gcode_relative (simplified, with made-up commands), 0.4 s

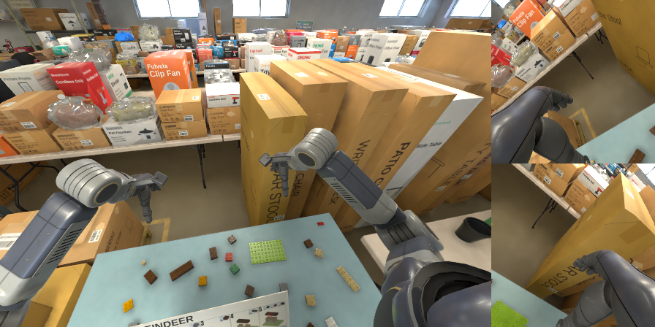R 502 -208 1219, 0 0 -100, 100 0 0, 96, tips 15 -12 123, 21 106 124, 4 106 125, -13 107 122, -28 104 102. L 494 196 1210, 0 0 -100, -100 0 0, 96, tips 15 12 123, 21 -106 124, 4 -106 125, -13 -107 122, -28 -104 102. Base. Head -11 41. Camera 117 -16 1649, 74 -15 -65, -19 -98 0

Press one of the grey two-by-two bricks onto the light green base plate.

T1 G91 G1 X0.3 Y0.2 Z-36.3
T2 G91 G1 X-0.1 Y-0.3 Z-36.3
